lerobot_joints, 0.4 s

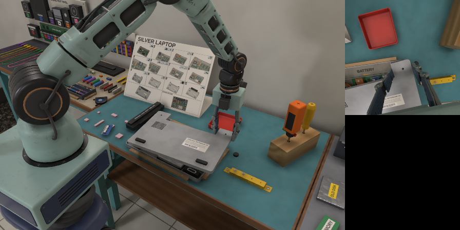R joints 30 53 2 89 -3 38 -26, 516 -266 78, 0 -1 -100, 0 -100 1, 58. Torso joints 444. Base. Camera -277 -503 709, 72 41 -56, 49 -87 -2
{"j1.pos": 30.1, "j2.pos": 52.6, "j3.pos": 2.2, "j4.pos": 89.0, "j5.pos": -3.3, "j6.pos": 38.0, "j7.pos": -26.4, "grip.pos": 42, "t1.pos": 444.5, "forward.pos": 0.0, "left.pos": 0.0, "turn_left.pos": 0.0}

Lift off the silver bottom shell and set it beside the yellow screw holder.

{"j1.pos": 36.1, "j2.pos": 54.7, "j3.pos": 6.8, "j4.pos": 82.9, "j5.pos": -8.0, "j6.pos": 41.3, "j7.pos": -43.2, "grip.pos": 35, "t1.pos": 444.5, "forward.pos": 0.0, "left.pos": -0.1, "turn_left.pos": 0.0}
